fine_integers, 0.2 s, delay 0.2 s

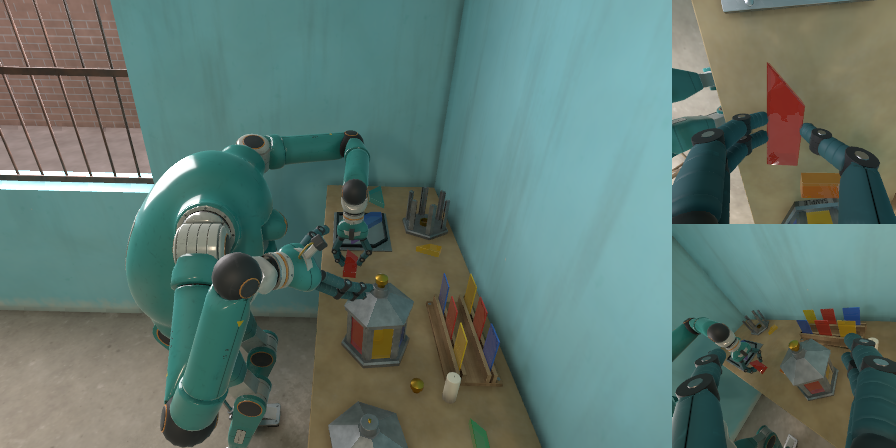R 344 -323 1157, 67 66 -34, 52 -75 -41, 126, tips 0 -75 146, 12 74 147, -12 74 147. L 377 56 873, -1 -1 -100, 99 -12 -1, 33, tips 0 26 145, 12 -24 146, -12 -24 146. Base. Camera 332 -951 1627, 0 85 -53, 100 1 2
34403,-32271,115709,-21152,-3442,-12284,12610,0,-7489,14559,1151,7365,14673,-1152,7365,14673,37735,5573,87271,-23515,-20821,169,3298,0,2583,14492,1151,-2422,14629,-1152,-2427,14597,0,0,0

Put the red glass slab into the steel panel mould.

34392,-32252,115705,-21156,-3443,-12284,12610,0,-7487,14559,1152,7360,14675,-1152,7360,14675,38110,13400,89509,-26842,-16556,130,1798,0,700,13881,1151,-945,14145,-1151,-975,14133,0,2,1
